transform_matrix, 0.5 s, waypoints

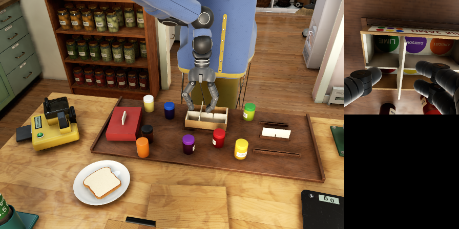R 589 18 956, 25 6 -97, -6 100 4, 48, tips 0 -41 176, 15 29 178, -15 30 178. Base. Camera 1587 162 1714, -76 -21 -62, -24 97 -3
matrix: -0.968 -0.058 0.246 0.589 -0.045 0.997 0.058 0.018 -0.249 0.045 -0.968 0.956; gripper: 0.048; thumb: 0.000 -0.041 0.176; index: 0.015 0.029 0.178; middle: -0.015 0.030 0.178
base: 0.000 0.000 0.000

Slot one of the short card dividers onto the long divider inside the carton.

matrix: -0.998 -0.051 0.023 0.591 -0.052 0.997 -0.051 0.000 -0.021 -0.052 -0.998 0.974; gripper: 0.040; thumb: 0.000 -0.032 0.177; index: 0.015 0.030 0.178; middle: -0.015 0.031 0.178
